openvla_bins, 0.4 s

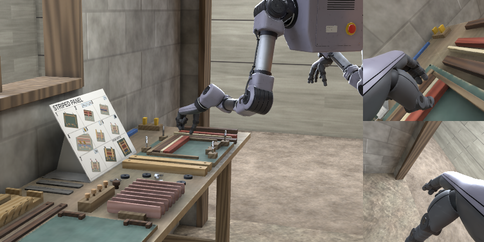R 679 -193 2752, -1 98 20, -39 -19 90, 96, tips 15 -12 123, 26 105 124, 5 106 125, -16 106 122, -40 102 103. L 22 36 2411, -19 93 32, 75 34 -56, 36, tips 15 -21 125, 23 -72 126, 5 -72 125, -11 -40 66, -27 -38 60. Base. Camera 597, 1 -98 -20

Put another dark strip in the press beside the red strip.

128 128 128 128 128 128 255 128 128 128 128 128 128 128 128 128 128 128 128 128 128 128 158 111 202 117 203 134 96 128 128 128 128 128 128 128 128 128 128 128 128 128 128 128 128 128 128
